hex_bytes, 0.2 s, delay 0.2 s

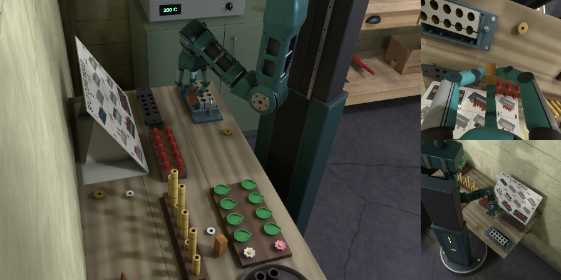R -15 767 1169, 2 100 1, 4 1 -100, 21, tips 0 -20 152, 16 9 152, -16 9 152. Base. Camera 1741, 4 64 77, 100 -6 0

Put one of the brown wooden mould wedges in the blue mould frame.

7FE6608848077F28FBF4A8008027F4800800800800800800800800800
